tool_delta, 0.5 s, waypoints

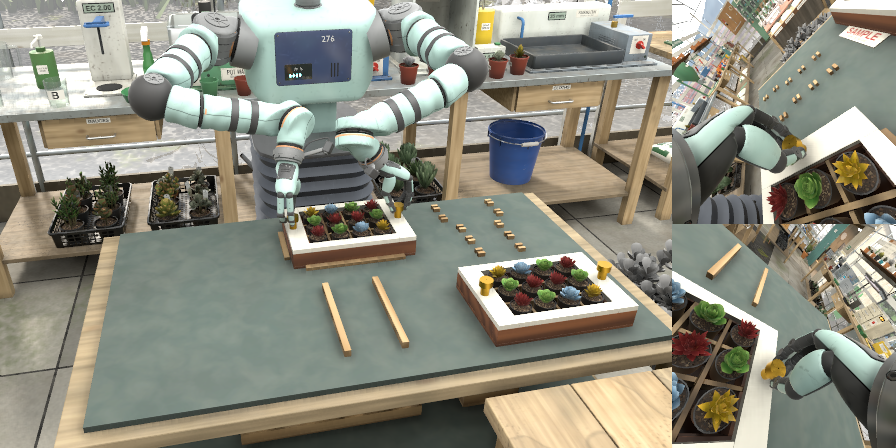R -100 616 1123, 1 100 0, -21 0 -98, 11, tips 10 27 103, 21 54 105, 4 47 103. L 129 615 1175, 0 100 0, -91 0 -41, 12, tips 22 -26 103, 19 -56 106, 3 -45 103. Base. Camera 699, 0 49 87, 100 0 0

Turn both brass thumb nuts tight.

R504501501499500500507t498496500i496504500m499505501 L502500501500500501506t501503500i498498500m500497500 B500500500
